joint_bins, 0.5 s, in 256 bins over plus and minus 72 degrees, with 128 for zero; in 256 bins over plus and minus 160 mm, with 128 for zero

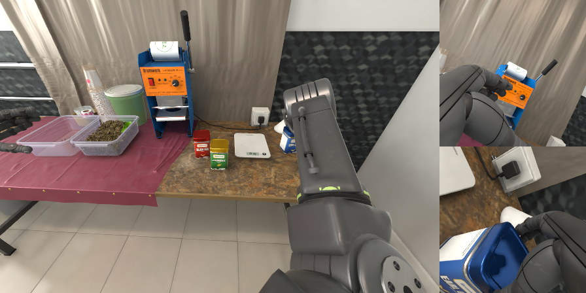R joints -58 135 -50 50 -132 -27 -62, 410 -799 113, -18 -31 -93, 84 -54 1, 75, tips 12 -4 104, 20 84 105, 5 84 106, -8 36 47, -18 35 43. L joints 56 17 -18 87 95 -55 28, 588 24 350, -21 -97 -16, -88 25 -39, 81, tips 13 10 103, 18 -89 104, 3 -89 105, -11 -90 102, -24 -88 86. Torso joints 574. Camera 119 -61 512, 61 -55 -57, -67 -74 0

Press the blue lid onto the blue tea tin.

123 126 132 125 129 129 128 191 128 129 127 128 127 128 128 127 127 128 128 128 128 128 128 128 127 128 127 128 128 128 255 128 128 128 128 128 128 128 128 128 128 128 128 128 128 128 128
